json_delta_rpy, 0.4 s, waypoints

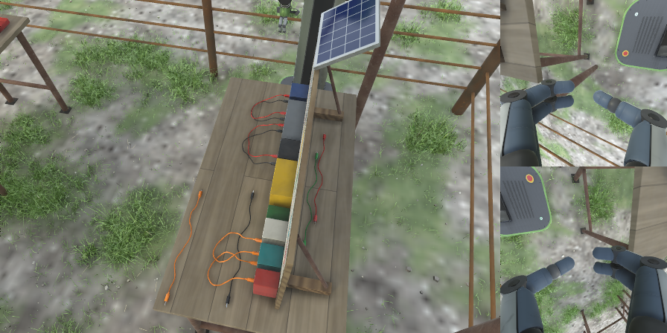R 250 -190 982, 36 5 -93, 93 -1 36, 24, tips 0 -21 130, 12 20 131, -12 20 131. L 251 190 981, 36 -6 -93, -93 -1 -36, 25, tips 0 22 130, 12 -20 131, -12 -20 131. Base. Camera 2035 62 2248, -54 -13 -83, -25 97 0

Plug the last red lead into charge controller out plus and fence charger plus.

{"right": {"position": {"x": -0.1, "y": -0.6, "z": -0.1}, "rotation": {"roll": 0.1, "pitch": 0.0, "yaw": 0.0}, "thumb": {"thumb_x": 0.0, "thumb_y": 0.1, "thumb_z": 0.1}, "index": {"index_x": 0.0, "index_y": -0.3, "index_z": -0.1}, "middle": {"middle_x": 0.0, "middle_y": 0.4, "middle_z": 0.2}}, "left": {"position": {"x": -0.2, "y": -0.6, "z": 0.2}, "rotation": {"roll": 0.1, "pitch": 0.0, "yaw": 0.0}, "thumb": {"thumb_x": 0.0, "thumb_y": 0.8, "thumb_z": -0.4}, "index": {"index_x": 0.0, "index_y": -0.6, "index_z": -0.1}, "middle": {"middle_x": 0.0, "middle_y": -0.3, "middle_z": -0.5}}, "base": {"forward": -7.5, "left": 93.5, "turn_left": 0.0}}
